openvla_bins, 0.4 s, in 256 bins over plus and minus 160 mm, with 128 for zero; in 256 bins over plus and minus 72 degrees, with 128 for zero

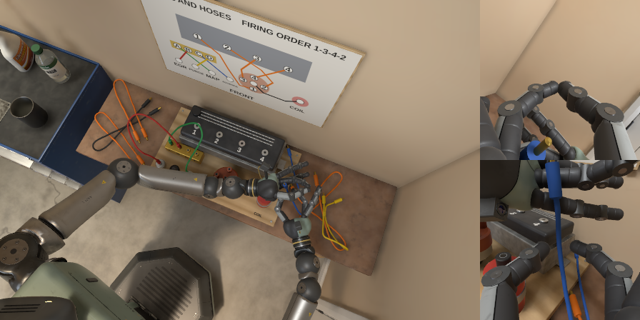R 165 117 1164, -22 -93 30, 95 -27 -14, 23, tips 0 -21 145, 23 103 129, 0 19 147, -23 103 129. L 201 87 1062, 96 -1 -28, -21 63 -75, 0, tips 0 6 144, 23 -91 138, 0 -9 146, -23 -90 138. Base. Camera 1309, 0 -29 -96

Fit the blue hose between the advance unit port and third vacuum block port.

128 128 128 128 128 128 19 128 133 128 128 128 128 128 123 128 128 128 128 128 128 128 128 128 128 0 128 128 128 128 128 128 128 128 128 128 128 128 128 128 128
